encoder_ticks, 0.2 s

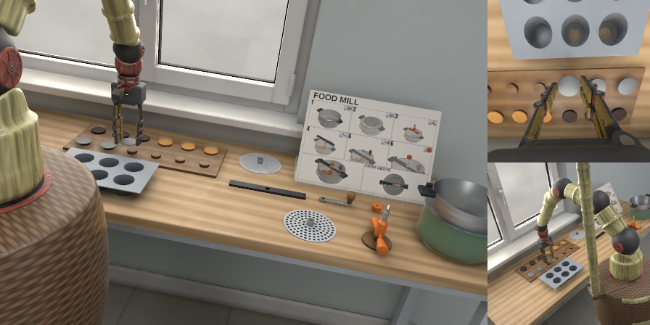R joints -30 42 30 73 0 35 2, 600 323 73, 0 0 -100, -46 89 0, 50. Torso joints 365. Base. Camera -222 -603 668, 76 46 -47, 57 -81 13
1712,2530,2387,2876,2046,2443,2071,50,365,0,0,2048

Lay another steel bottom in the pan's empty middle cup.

1702,2458,2427,2961,2045,2395,2081,48,365,0,0,2048
